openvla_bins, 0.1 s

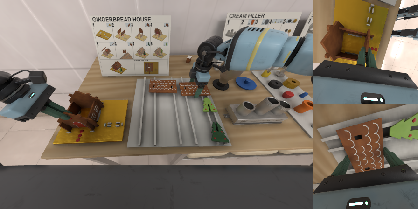R 201 -89 561, 0 58 82, 3 82 -58, 97. L -319 38 368, 35 53 77, 4 81 -58, 5. Base. Head 0 54. Camera 431, 0 -59 -81

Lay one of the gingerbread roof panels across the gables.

128 128 128 128 128 128 203 128 128 128 128 128 128 0 128 128 128 128 128
